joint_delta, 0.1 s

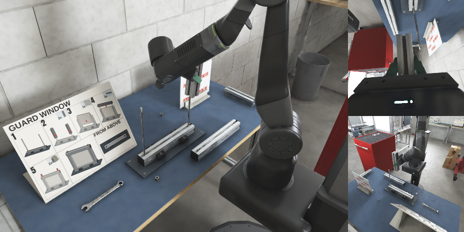R joints -27 22 107 -41 80 136, 428 -28 1094, -1 -72 -69, 100 -2 1, 40. Torso joints 483. Base. Camera -149 688 1608, 55 -58 -60, -72 -69 1

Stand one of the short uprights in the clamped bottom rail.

R432535419528590511490 B500500500
